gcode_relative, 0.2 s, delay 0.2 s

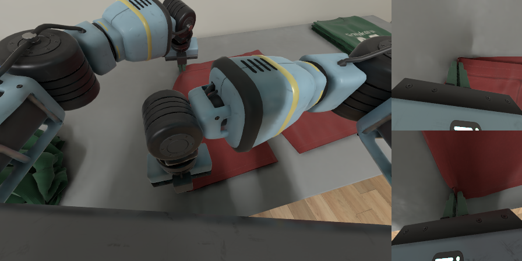R 301 35 16, -13 -3 -99, 26 -97 0, 6. L 746 85 18, 34 6 -94, 18 -98 0, 3. Base. Head 3 57. Camera 216 4 386, 54 3 -84, 5 -100 0

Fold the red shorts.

T1 G91 G1 X2.2 Y-5.6 Z12.6 A-0.4 B0.3 C0.0 S5.7
T2 G91 G1 X0.2 Y-3.2 Z6.9 A0.0 B-0.4 C0.0 S1.2
